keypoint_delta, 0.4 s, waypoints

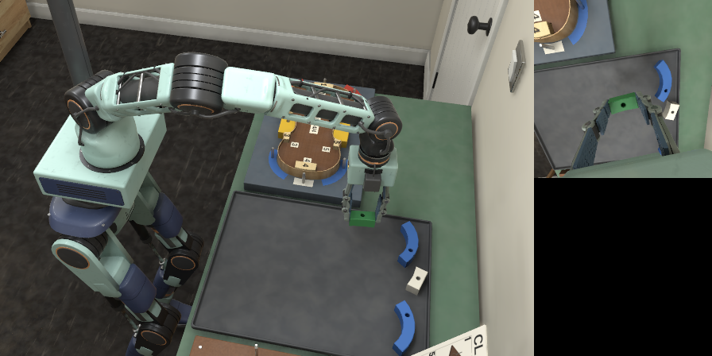R 216 1029 810, 0 100 -1, 100 0 -8, 55. Base. Camera 1150, 0 75 66, 100 0 0

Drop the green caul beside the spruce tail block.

R488500653508499502487500499 B500500500
